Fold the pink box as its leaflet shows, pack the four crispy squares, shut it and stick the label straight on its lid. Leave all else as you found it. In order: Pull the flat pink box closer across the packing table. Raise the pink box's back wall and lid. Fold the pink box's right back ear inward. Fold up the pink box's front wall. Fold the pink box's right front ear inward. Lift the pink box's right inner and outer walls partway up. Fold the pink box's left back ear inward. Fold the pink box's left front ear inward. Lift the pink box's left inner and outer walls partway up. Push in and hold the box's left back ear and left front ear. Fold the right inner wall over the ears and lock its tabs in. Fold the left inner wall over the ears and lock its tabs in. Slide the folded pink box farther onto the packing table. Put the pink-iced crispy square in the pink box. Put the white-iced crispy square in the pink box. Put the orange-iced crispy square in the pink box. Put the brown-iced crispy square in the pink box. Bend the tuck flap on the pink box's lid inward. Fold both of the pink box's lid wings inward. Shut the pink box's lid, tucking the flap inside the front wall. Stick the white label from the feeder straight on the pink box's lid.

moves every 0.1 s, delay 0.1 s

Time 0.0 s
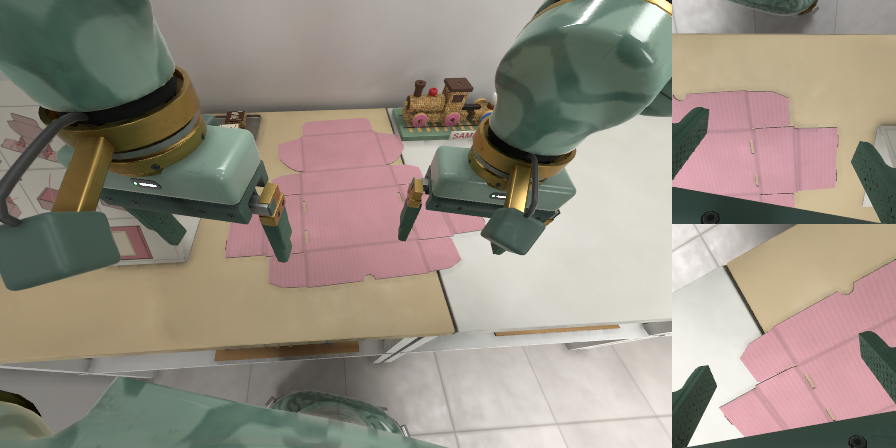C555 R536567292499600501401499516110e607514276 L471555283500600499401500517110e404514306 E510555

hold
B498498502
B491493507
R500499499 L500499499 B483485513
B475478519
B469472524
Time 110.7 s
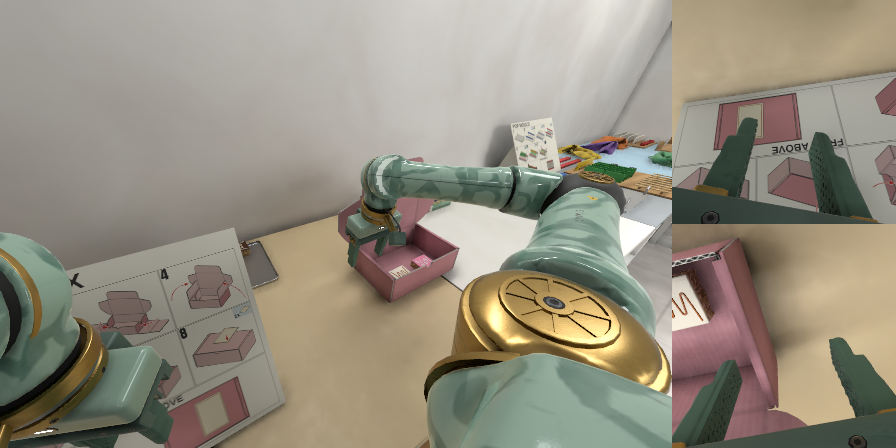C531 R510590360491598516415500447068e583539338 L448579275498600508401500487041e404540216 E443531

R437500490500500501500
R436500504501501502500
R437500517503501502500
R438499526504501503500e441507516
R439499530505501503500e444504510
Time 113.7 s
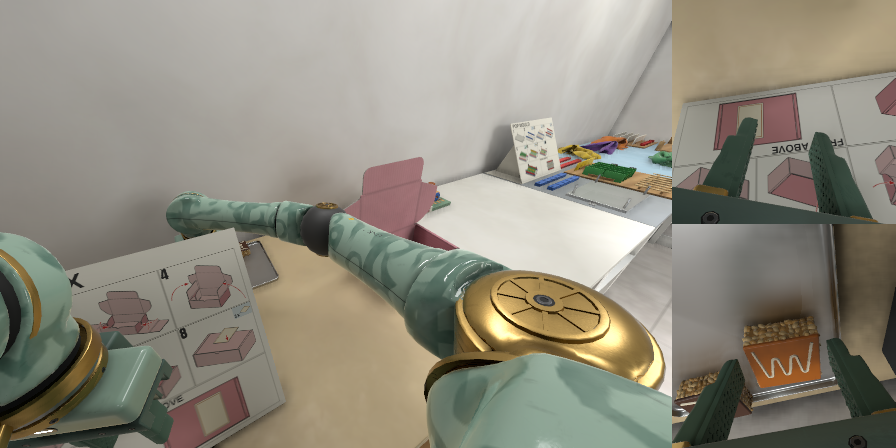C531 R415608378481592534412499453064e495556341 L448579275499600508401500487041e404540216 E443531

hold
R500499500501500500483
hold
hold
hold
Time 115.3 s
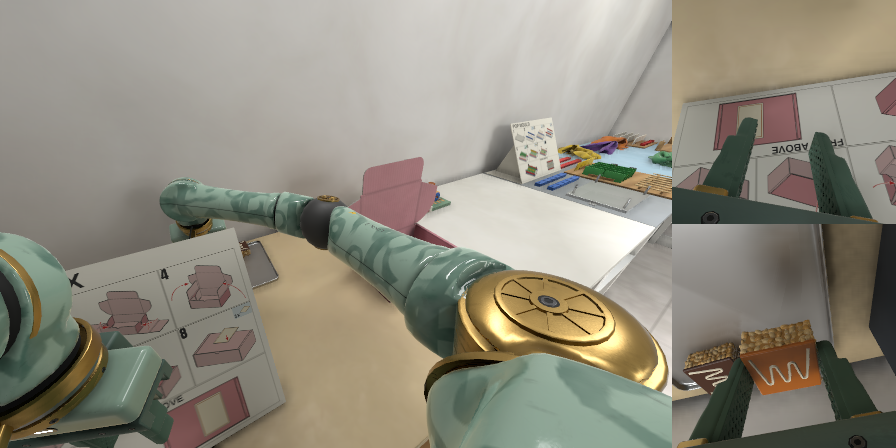C531 R415599378481592534412500453049e496552342 L448579275499600508401500487041e404540216 E443531

R540478496497499498500e539488522
R555476495495499498500
R561481493494499497500
R565485490494498496500
R566489486494498496500
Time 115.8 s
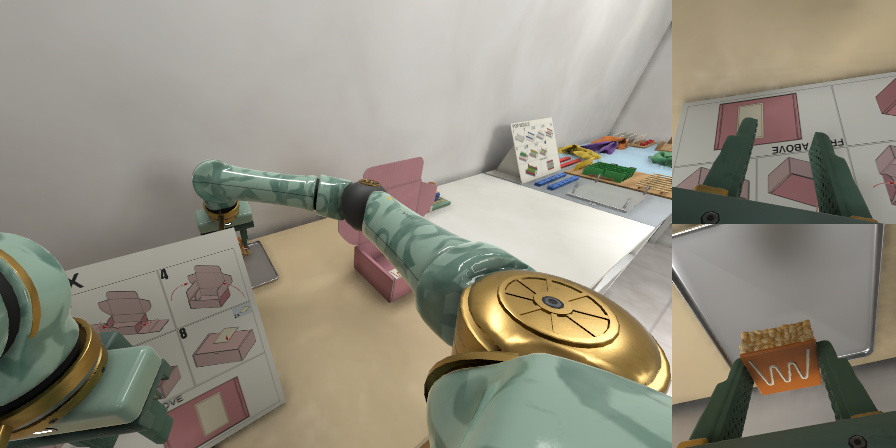C531 R436590376483594529413499451049e516548351 L448579275499600508401500487041e404540216 E443531

R565493478494499497500
R564497472494499497500
R564499469495499497500
R563500469495499497500
R563500471495499496500
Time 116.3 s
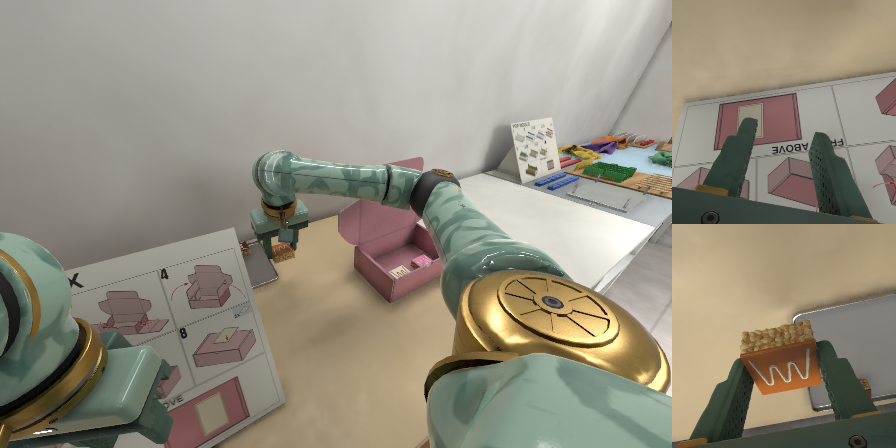C531 R470587364487597521414499449049e548544353 L448579275499600508401500487041e404540216 E443531

R564499476495499497500
R565499492
R565500509
R560500524501500500500e552494464
R554499533504500502500e543497464
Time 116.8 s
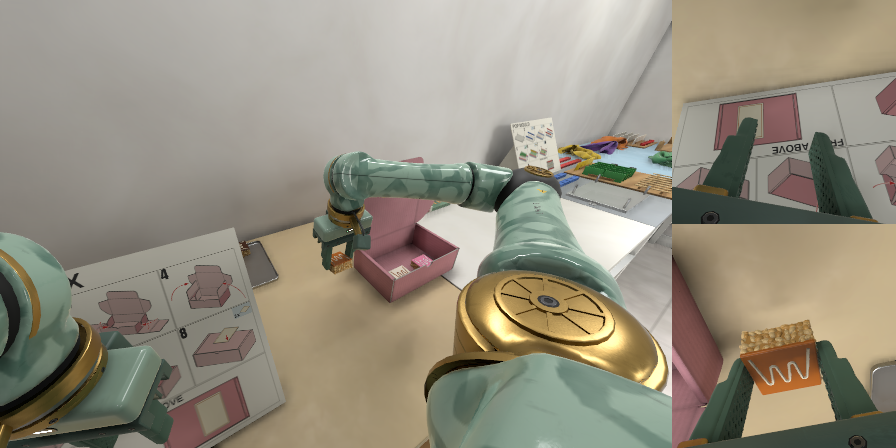C531 R503587358489598515415499448049e580539340 L448579275499600508401500487041e404540216 E443531

R551499536505500503500e537501465
R552500537506500503500e529504468
R549500536506500503500e522507473
R546501536506500503500e516508478
R544502535505500503500e511509484
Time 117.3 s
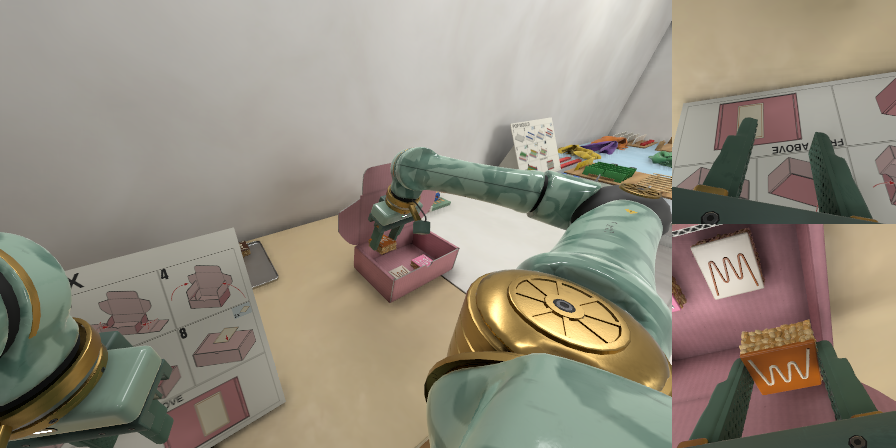C531 R531587376484596524415499447049e599540322 L448579275499600508401500487041e404540216 E443531

R542506533505500502500e508511488
R536518528506500502500e506513490
R526532522505501502500e504515492
R514539512e501515496
R505539504
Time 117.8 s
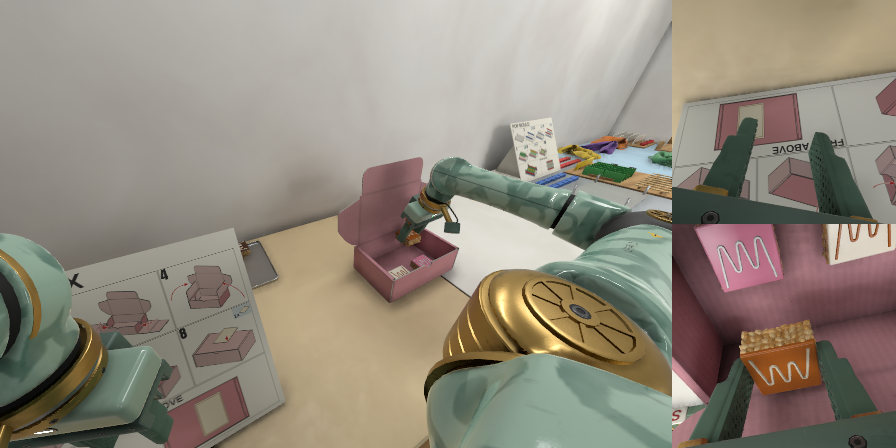C531 R551596393479593532415499447049e603547316 L448579275499600508401500487041e404540216 E443531

R500529500501500500500
R499517499501500500517
R500507499
R500502499
hold
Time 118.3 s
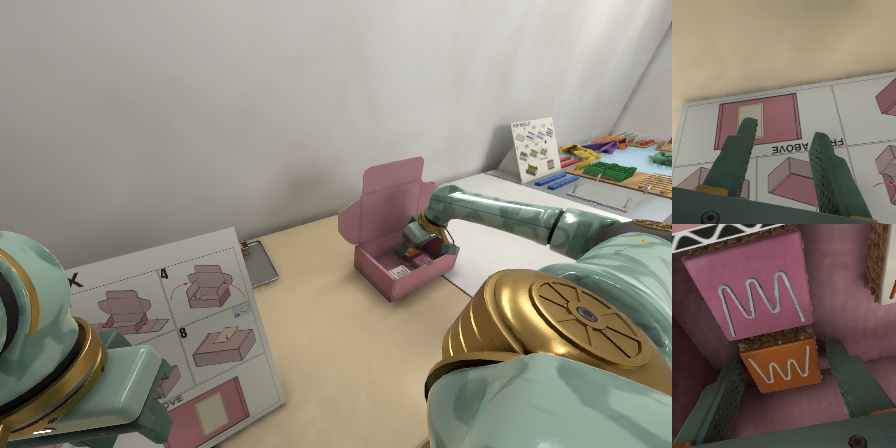C531 R552609394479592533415500448066e603549315 L448579275499600508401500487041e404539216 E443531

R500496499
R501480498
R500464495499500500500e502493498
R490459488496500498500e498487505
R477464482492500495500e492482515
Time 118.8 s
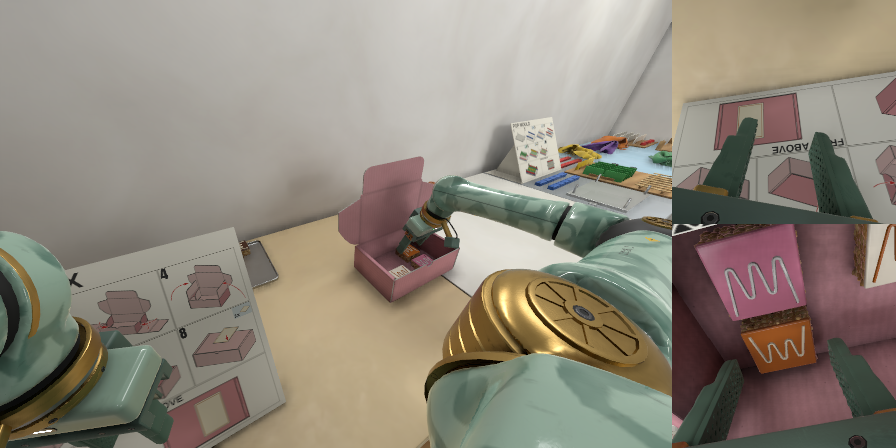C531 R552601392479592533415499448066e604548314 L448579275499600508401500487041e404539216 E443531

R466476475492500495500e490484517
R459486470495500497500e490488515
R455493465496500498500e491491514
R453498463e486493518
R449500461496499498500e479494525
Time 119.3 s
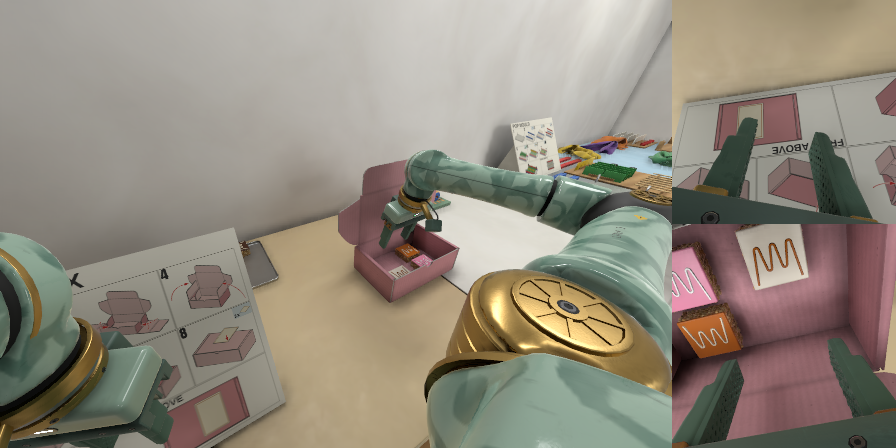C531 R534590379486596523415500448066e599541322 L448579275499600508401500487041e404540216 E443531

R446500460495499497503e471495532
R443500460494500497500e463499537
R443500464495500498500e454504538
R440499475
R437500488
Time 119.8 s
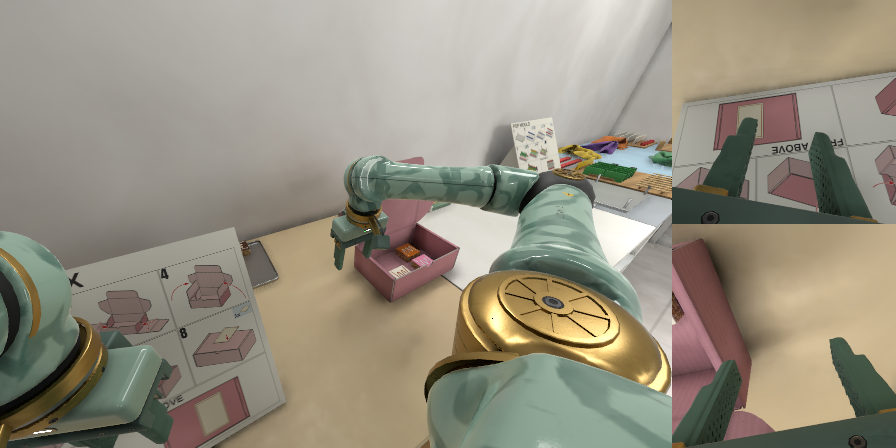C531 R503589357491598515415500447069e576540343 L448579275498600508401500487041e404539216 E443531

R437500507502500502500
R440500524504500503500e445506520
R444500537505499504500
R447499544506499504500
R449499547506499504500
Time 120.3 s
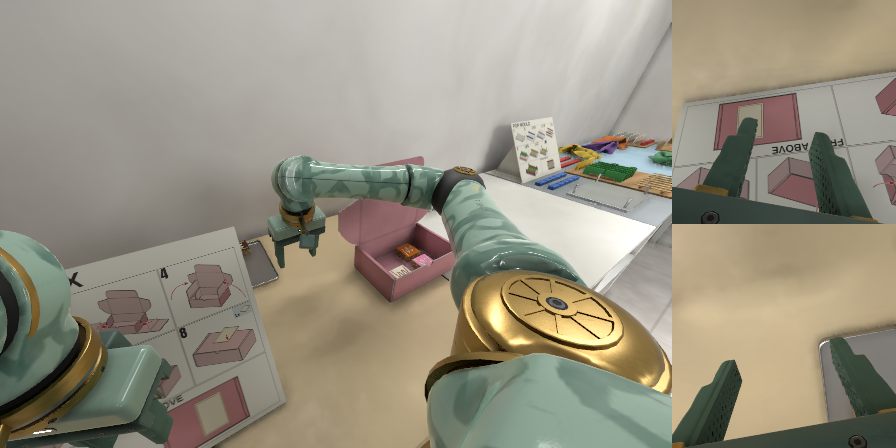C531 R470589367487597520415500447069e547544353 L448578275498600508401500487041e404539216 E443531

R451500546506500504500
R455502538506500504500
R459505528507499504500
R462507520507499504500
R463508516507499505500
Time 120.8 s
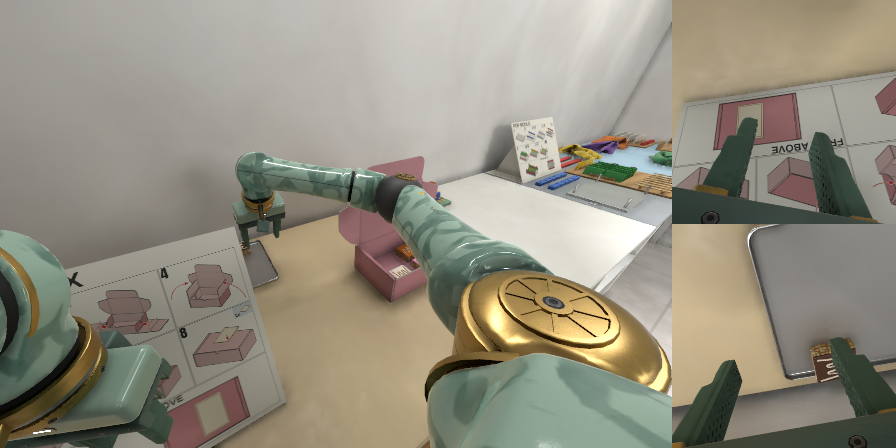C531 R447591384482595527416499446069e527547353 L448578275498600508401500487041e404539216 E443531

R464508514507499505500
R467507513507500504500
R480504509505500503500
hold
hold
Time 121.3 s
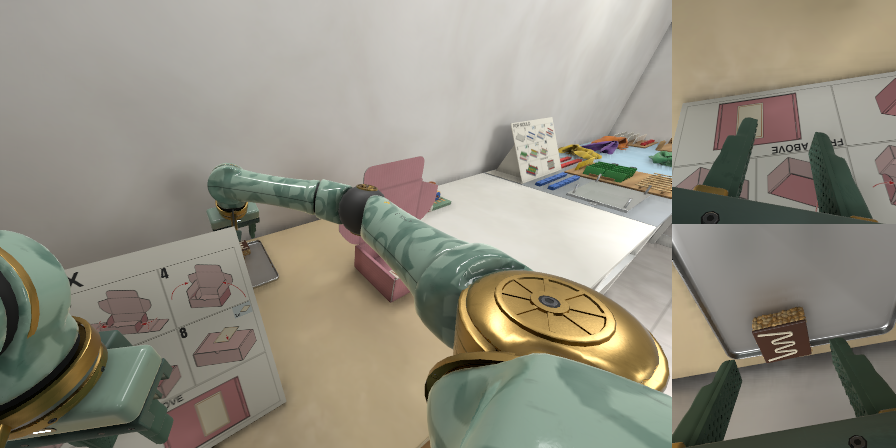C531 R430595390476591535416499445069e512551349 L448578275499600508401500487041e404539216 E443531

hold
hold
hold
R501499501
hold
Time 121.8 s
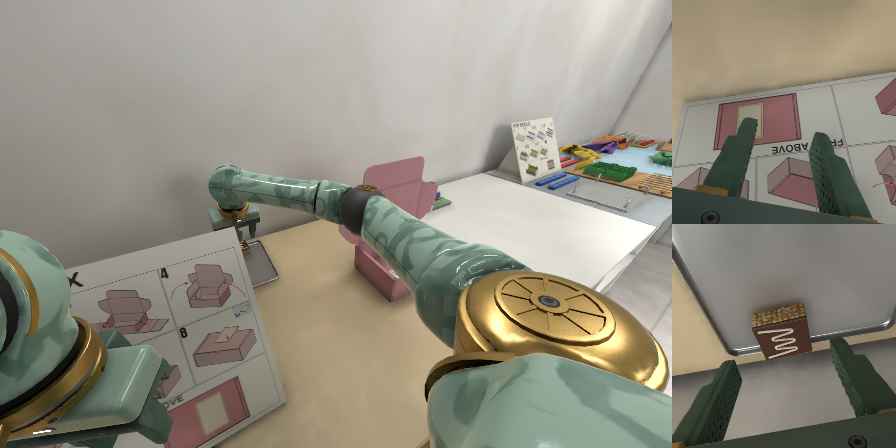C531 R430595391475590536416499445069e513551350 L448578275499600508401500487041e404539216 E443531

R500499501
hold
hold
hold
R496514507
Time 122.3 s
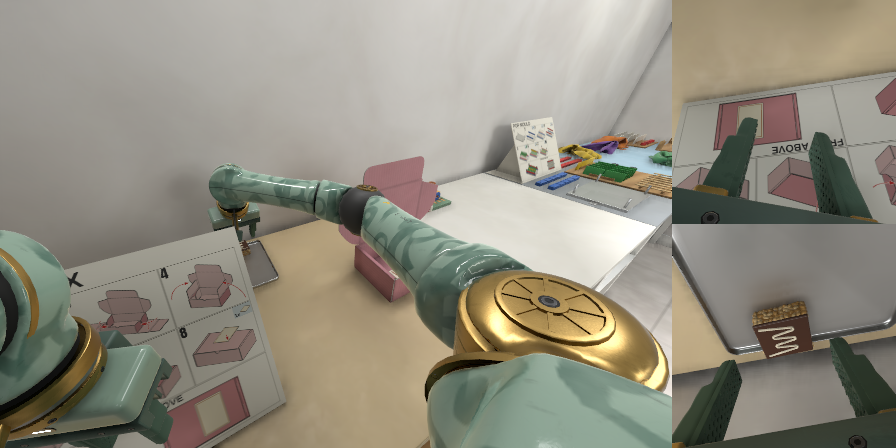C531 R430595391475590536416499445069e512551350 L448578275499600508401500487041e404539216 E443531

R493528513
R493528512
R495518508
R497512505501500500500
R497512504
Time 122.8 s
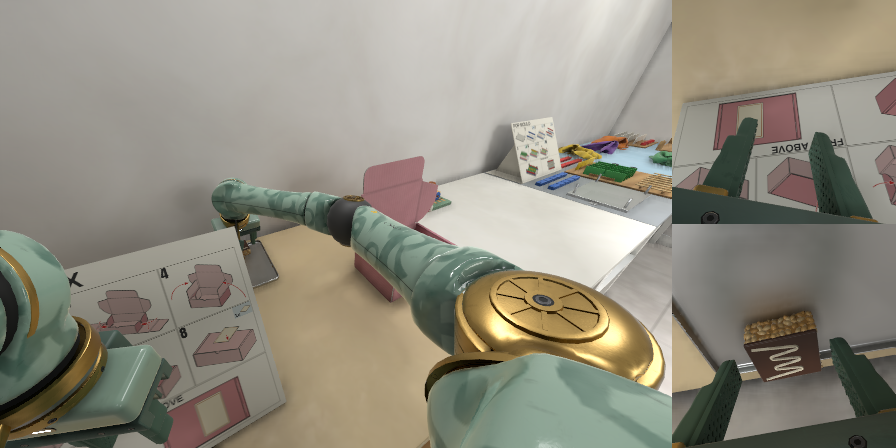C531 R427605396476590536416499445069e507555347 L448578275499600508401500487041e404539216 E443531

R498508503
hold
hold
R501498500500500500478
hold
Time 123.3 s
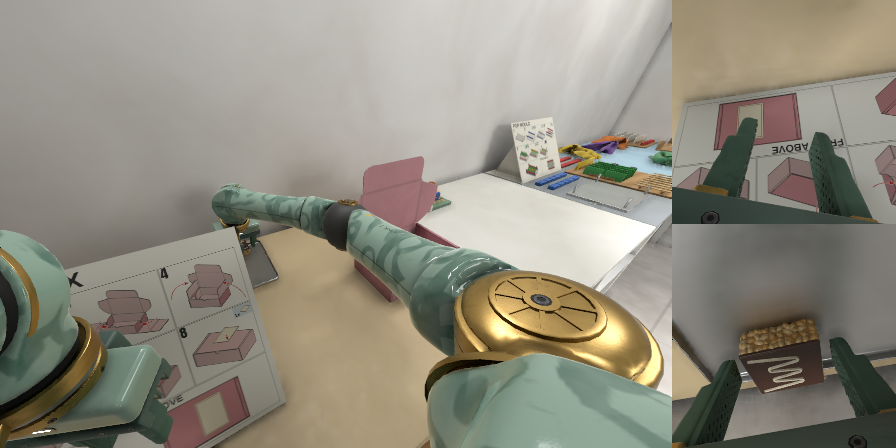C531 R426608397476590536416500445068e504556346 L448578275499600508401500487041e404539216 E443531

hold
R500499499
R500498499
R500490499
R501480499
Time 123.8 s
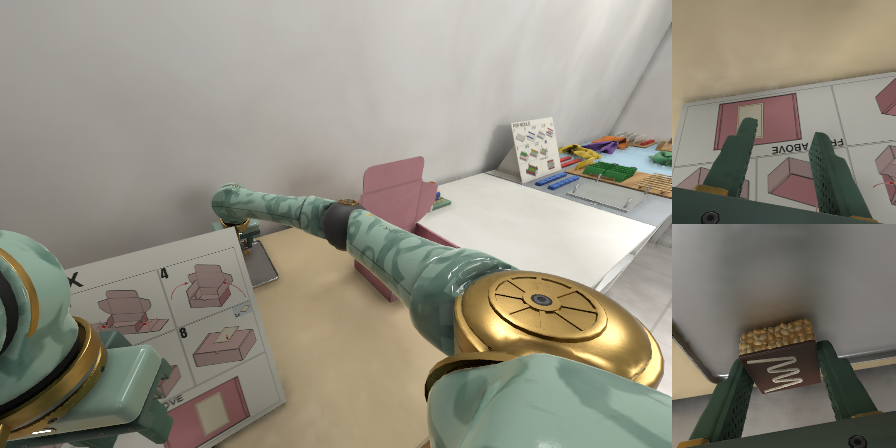C531 R426608397476590536416500445049e504556346 L448578275499600508401500487041e404539216 E443531

R502476498
R501477497e503488502
R501485499
hold
hold
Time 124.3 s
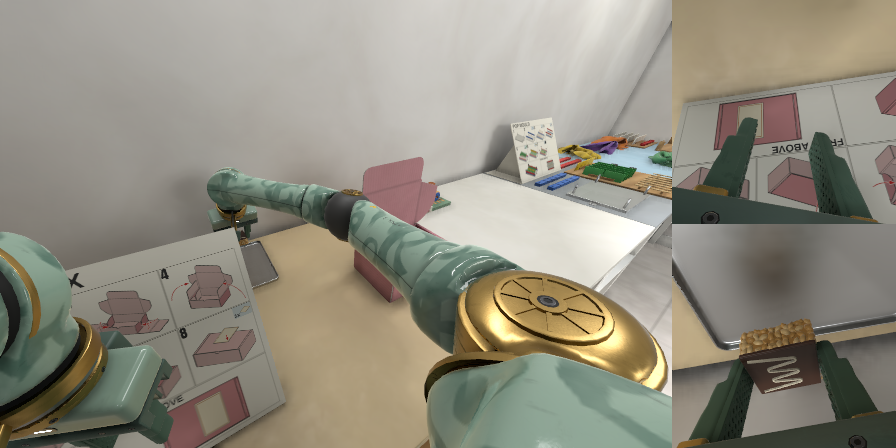C531 R426599397476590536416500445049e505552347 L448579275499600508401500487041e404539216 E443531

hold
R500499499
hold
R500499499
R500499498
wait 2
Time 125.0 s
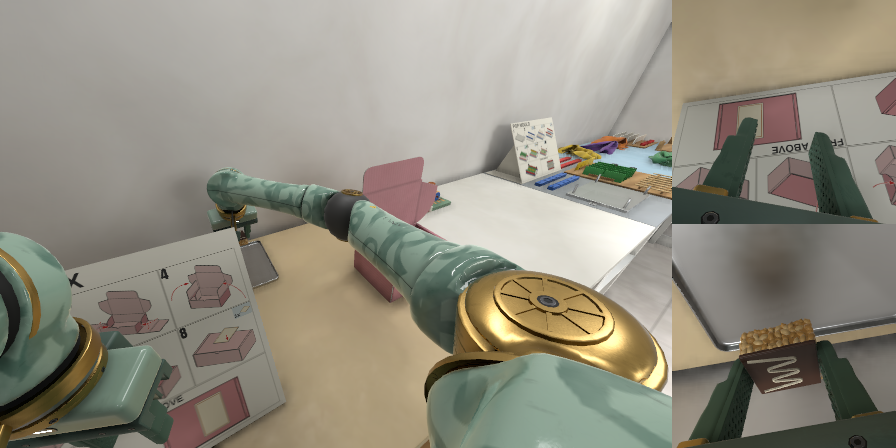C531 R426599397476590536416500445049e505552347 L448579275499600508401500487041e404539216 E443531

hold
R518487491498500499500
R537476481495501497500
R551473475493501496500
R555478471492501496500
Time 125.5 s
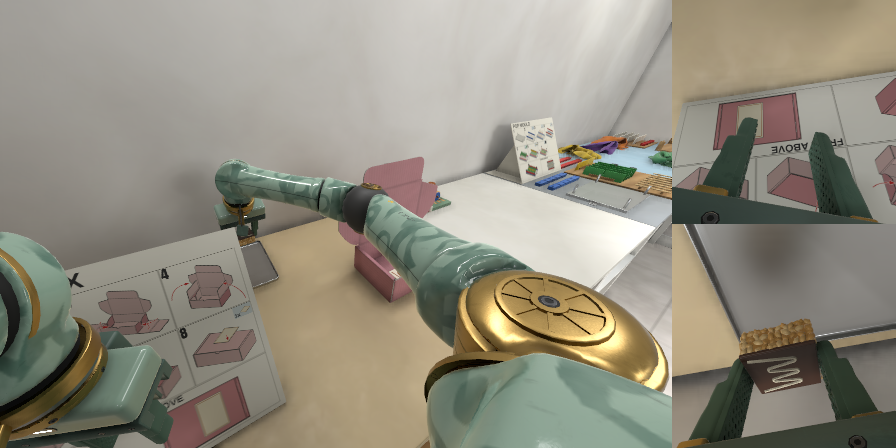C531 R436593391478592533416499446049e514550350 L448579275499600508401500487041e404539216 E443531

R556484466493501495500
R556490461493501495500e552486504
R555495456493500496500e552488500
R554498454494500496500
R555500454494501496500
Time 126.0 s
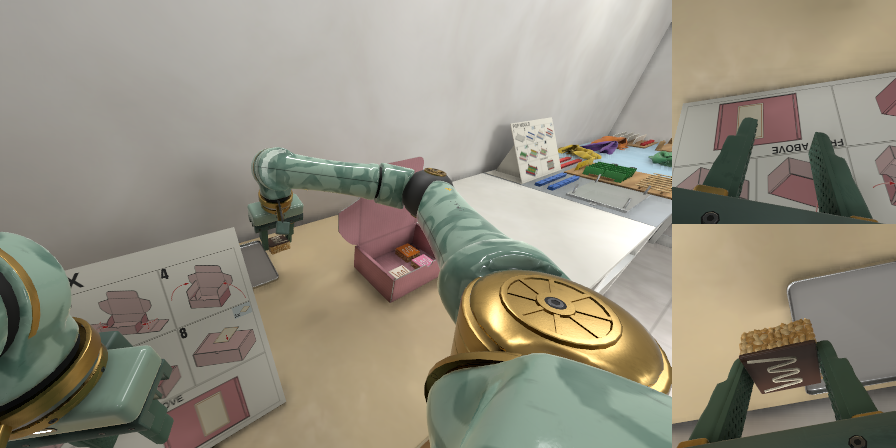C531 R465587372485596523416499446049e542544354 L448579275499600508401500487041e404539216 E443531

R556499458494501496500
R560499468494501496500
R563499481495500497500
R564500498
R562499514500500500500
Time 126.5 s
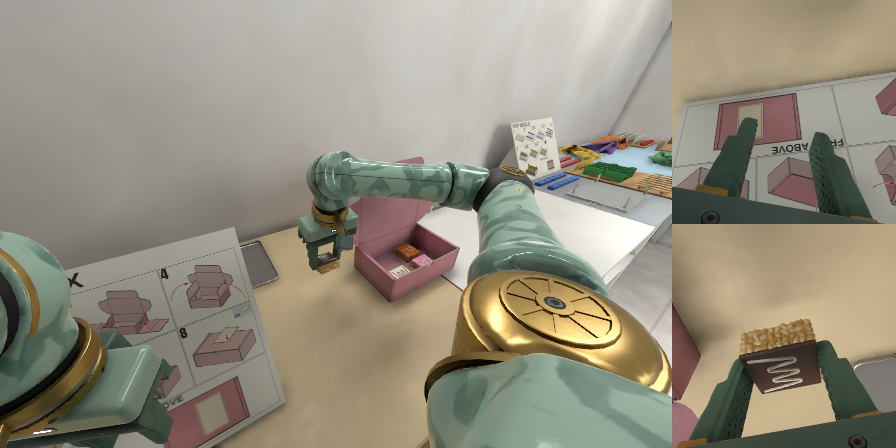C531 R496587356490598515415499447049e570541346 L448579275499600508401500487041e404539216 E443531

R558499527503500501500
R554500534505500502500e541500464
R550502538507500504500e533505466
R546506537508500505500e528509468
R536518533512500507500e523514470
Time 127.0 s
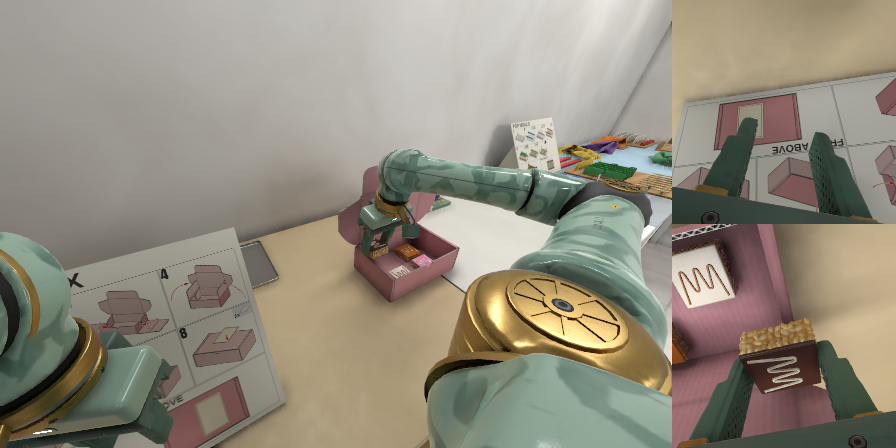C531 R525588372485596523415499447049e595539327 L448579275499600508401500487041e404539216 E443531

R522530528514500508500e516518476
R511537516510500505500e508516486
R503539505e503510495
R499531500e500504501
R500521499501500500517e499502502
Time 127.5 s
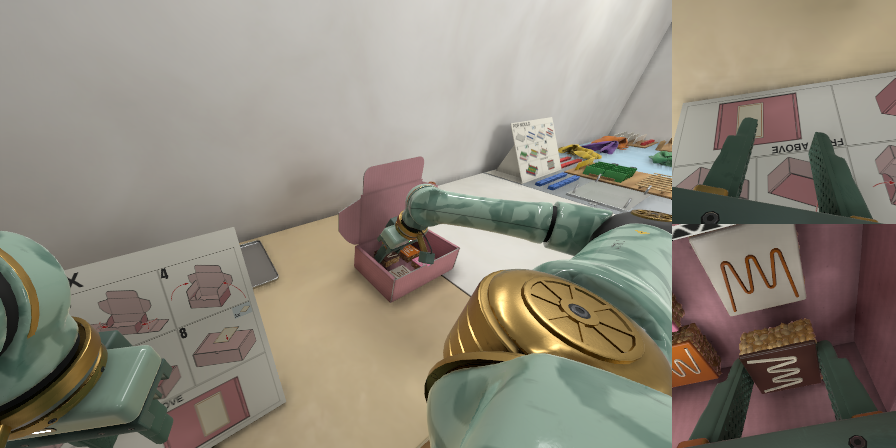C531 R533605382477590536415499447049e602547317 L448579275499600508401500487041e404539216 E443531

R500511499e499502501
hold
hold
R500495499
R502480497
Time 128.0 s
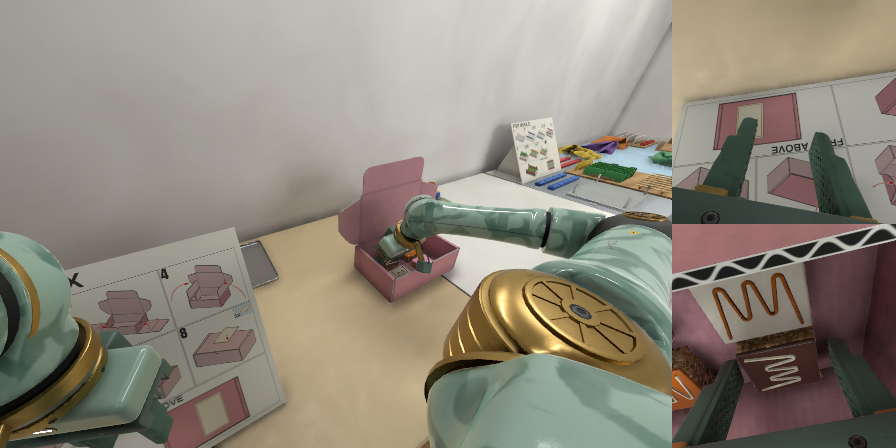C531 R533608382477590537415500447066e602547317 L448579275499600508401500487041e404539216 E443531

R503463496499500500500e503495495
R508453492493501496500e501488500
R513453486487500492488e497481506
R517462480487500492500e500482501
R520471476490500494486
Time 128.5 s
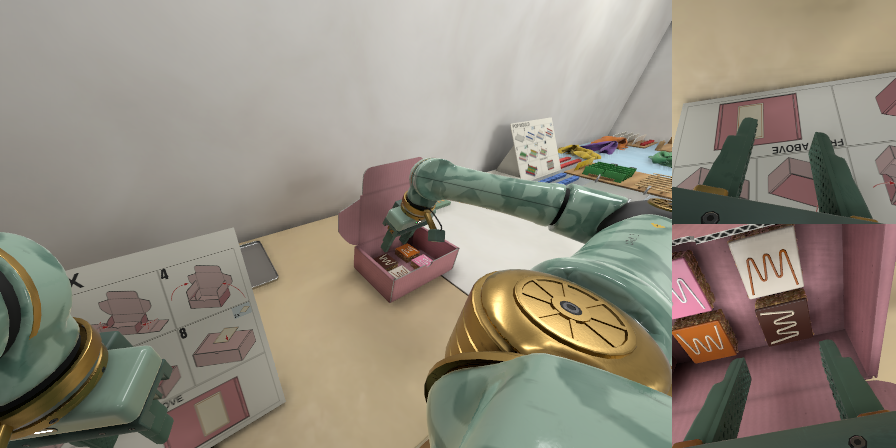C531 R537589377483595527415500447054e603542317 L448579275499600508401500487041e404539216 E443531

R523477474493500496500
R522482475495500497500
R514490484
hold
hold
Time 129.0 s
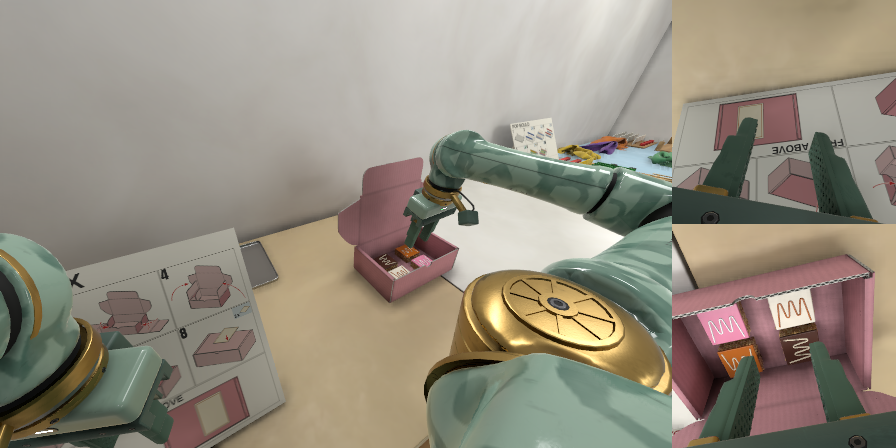C531 R547580367489598518415500447040e606536309 L448579275499600508401500487041e404540216 E443531

hold
R500499499
hold
R501498499e500491498 L501497499e500490498
R501492499e500464495 L501491499e501469494
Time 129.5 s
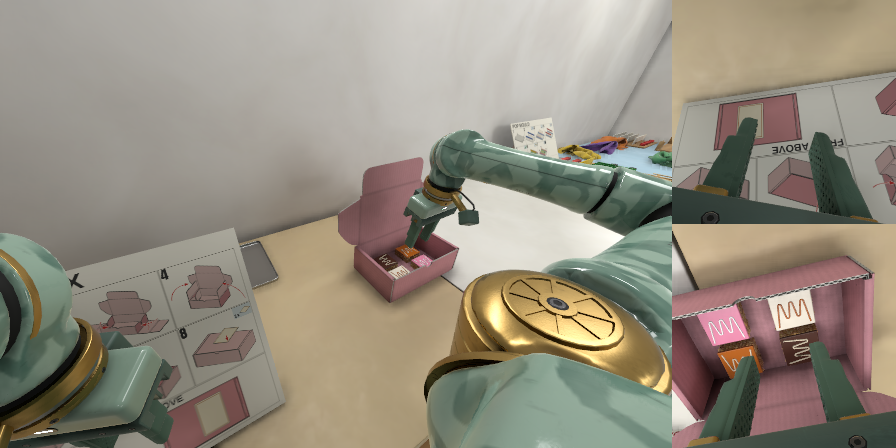C531 R546580367489598518415500447040e606536309 L448579275499600508401500487041e404540216 E443531

R502483499e499441493 L501483499e505452490
R502477499500500501500e496434494 L501476499501500501500e509446489
R502473499e494437495 L501472499e511447489
R500475500e495448497 L500475500e510457491
R500478500501500500500e496459499 L500479500e509467493
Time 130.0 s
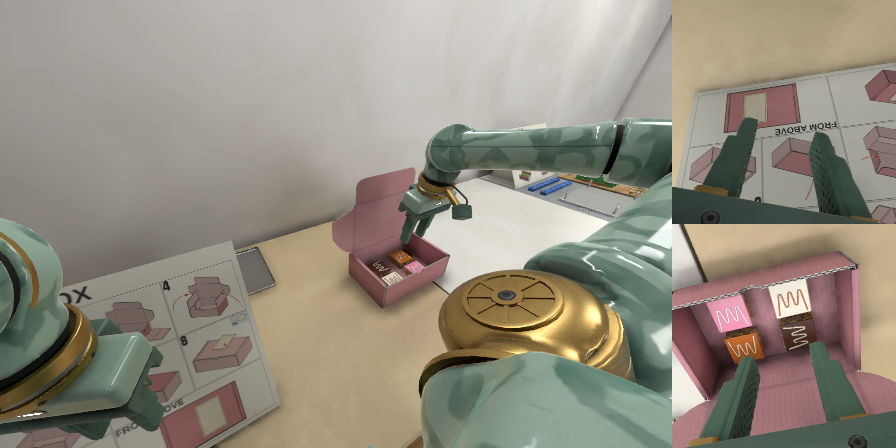C531 R543578369488598517415499447040e601517309 L444577277497600509401499487041e403525214 E443531

R500481500e497465500 L500481500e508472494
R500480500e496464500 L500479500e508471494
R500481500e496466501 L500480500e508473495
R500480500e496467501 L500481500e508473495
R500480500e494465501 L500480500e508472495
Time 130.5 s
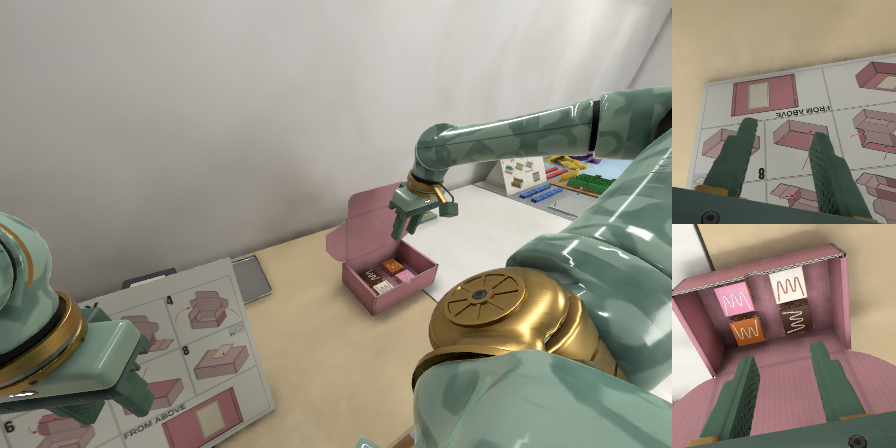C531 R538579372488598518415499447040e594508312 L440577280498600509401499487041e404520214 E443531

R500482500e493466502 L500483500e508474496
R500489500e493471504 L500490500500500499500e506480497
R500496500500500500500e493482503 Le503490499
Re496494501
hold
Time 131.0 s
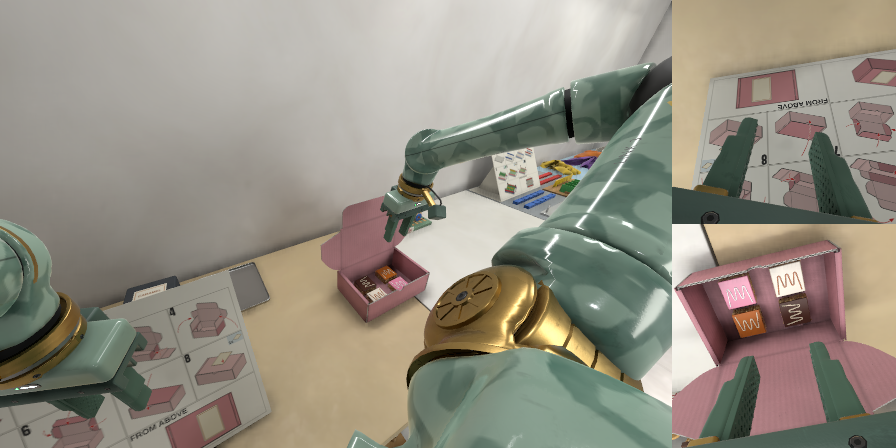C531 R535582374488598517415499447040e587500316 L436580282499600508401500487041e404517214 E443531

R500498499500500500500
hold
L500499499
B499497498
B498492494
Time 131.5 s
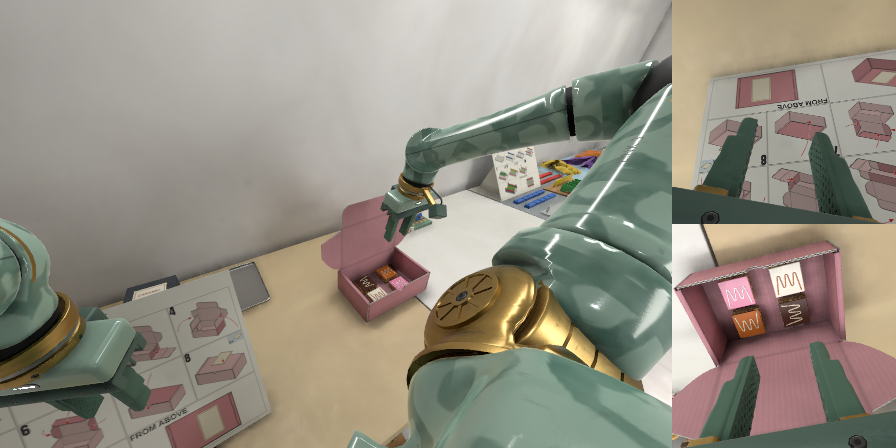C531 R535581374489598517415499447040e588500316 L437580282499600509401500487041e405516214 E443531

B497487490
B496483487
R501500501 B495479485
B494475482
B493471479
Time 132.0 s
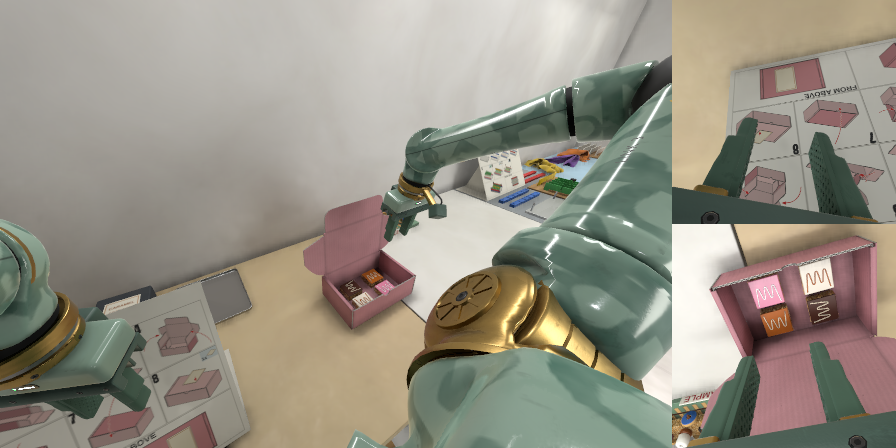C531 R535581374489598517415499447040e586500315 L437580282499600509401500487041e403516212 E443531

B492467475
B491464473
B490461471
B490460470
B489457468
